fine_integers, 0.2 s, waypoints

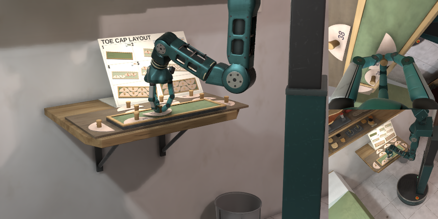R 379 -78 48, 0 1 -100, -73 69 0, 9, tips 0 -11 152, 11 7 152, -12 7 152. Base. Camera -154 1396 459, 32 -91 -26, -95 -32 -3
37934,-7848,4774,-12451,28824,83,881,0,-1067,15162,1136,656,15175,-1240,716,15162,0,0,0

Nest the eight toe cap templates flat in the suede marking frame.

37993,-7816,4108,-12350,28939,247,0,0,-367,14862,136,156,14675,-240,116,14663,4,0,-12
